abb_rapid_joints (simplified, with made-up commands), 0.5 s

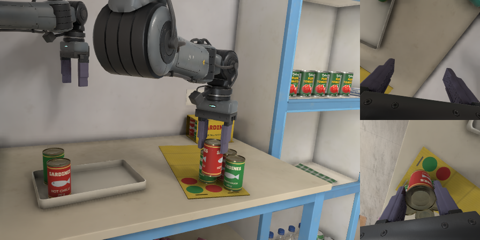R joints -9 3 -21 99 25 -90 -16, 357 -154 131, 0 1 -100, -20 98 1, 52. L joints -34 2 7 135 24 -103 -29, 229 319 252, 0 0 -100, 0 100 0, 94. Torso joints 711. Base. Camera -255 -583 361, 73 65 -22, 68 -73 6
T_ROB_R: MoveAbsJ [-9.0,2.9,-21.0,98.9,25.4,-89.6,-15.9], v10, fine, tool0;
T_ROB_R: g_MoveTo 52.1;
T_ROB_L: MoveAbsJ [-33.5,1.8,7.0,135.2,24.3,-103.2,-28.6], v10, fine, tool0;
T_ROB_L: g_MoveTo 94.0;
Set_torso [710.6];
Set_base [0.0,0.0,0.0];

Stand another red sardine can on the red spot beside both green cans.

T_ROB_R: MoveAbsJ [-8.2,1.7,-19.5,96.3,24.6,-87.7,-16.8], v30, fine, tool0;
T_ROB_R: g_MoveTo 43.9;
T_ROB_L: MoveAbsJ [-33.5,1.9,7.1,135.2,24.3,-103.2,-28.6], v10, fine, tool0;
